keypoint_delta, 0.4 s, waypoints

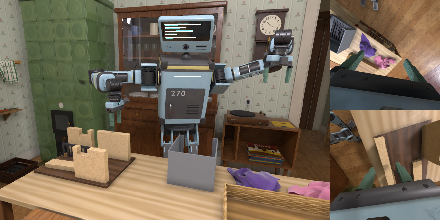R -268 316 1052, 0 100 0, -31 0 -95, 58. L 572 68 1022, 0 100 0, 99 0 10, 110. Base. Camera 543, 0 22 97, 100 -2 0

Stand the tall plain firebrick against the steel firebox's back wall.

R482500505496500502500500500 L500500500 B500500500
